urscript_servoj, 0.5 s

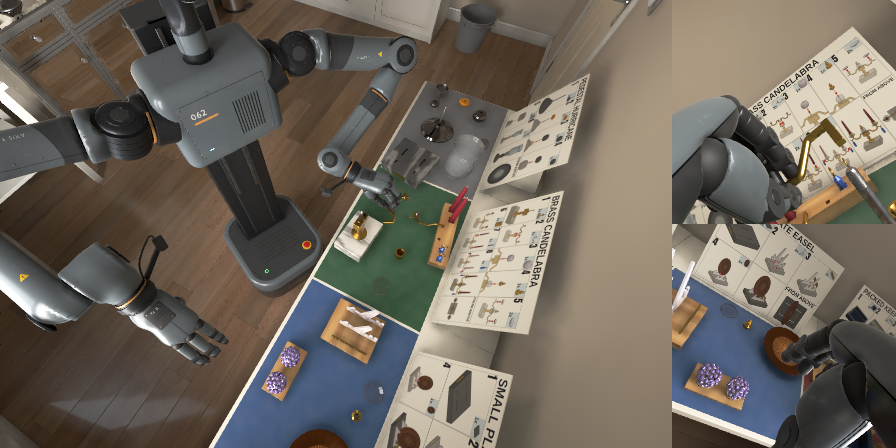R joints 76 111 -78 116 -79 45 -172, 503 -299 323, 0 0 -100, 97 26 0, 96, tips 17 -13 122, 29 106 123, 6 107 125, -18 107 121. L joints 40 78 -93 136 -24 -99 126, 462 272 175, 52 29 -80, -69 -42 -59, 3, tips 16 -37 123, 24 -56 125, 6 -56 124, -14 -43 57. Torso joints 675. Base. Camera 756 -137 996, -37 26 -89, 59 81 0
servoj([1.3296, 1.9316, -1.3567, 2.0219, -1.3766, 0.7860, -2.9955]) # right
rq_move(0) # right
set_thumb([0.017, -0.013, 0.122]) # right
set_index([0.029, 0.106, 0.123]) # right
set_middle([0.006, 0.107, 0.125]) # right
set_ring([-0.018, 0.107, 0.121]) # right
servoj([0.6948, 1.3651, -1.6273, 2.3754, -0.4175, -1.7323, 2.2075]) # left
rq_move(248) # left
set_thumb([0.016, -0.037, 0.123]) # left
set_index([0.024, -0.056, 0.125]) # left
set_middle([0.006, -0.056, 0.124]) # left
set_ring([-0.014, -0.043, 0.057]) # left
set_torso([0.675])
set_base([0.000, 0.000, 0.0000])

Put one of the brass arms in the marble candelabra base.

servoj([1.3301, 1.9327, -1.3562, 2.0229, -1.3765, 0.7865, -2.9952]) # right
set_index([0.029, 0.106, 0.124]) # right
servoj([0.5524, 1.2465, -1.6935, 2.1775, -0.9011, -1.9215, 2.2420]) # left
rq_move(255) # left
set_thumb([0.018, -0.053, 0.117]) # left
set_index([0.023, -0.046, 0.121]) # left
set_middle([0.006, -0.048, 0.120]) # left
set_ring([-0.013, -0.042, 0.057]) # left
set_base([0.000, 0.000, 0.0002])
